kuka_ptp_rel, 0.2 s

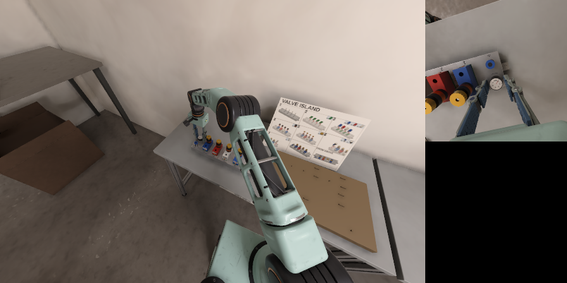R joints -40 66 11 54 -12 62 56, 497 471 40, 0 0 -100, 9 100 0, 42. Torso joints 436. Base. Head 24 50. Camera -10 166 694, 59 26 -77, 40 -92 0

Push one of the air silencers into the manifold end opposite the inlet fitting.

PTP_REL {A1 0.04, A2 -1.04, A3 0.05, A4 0.26, A5 0.13, A6 0.74, A7 -0.03}
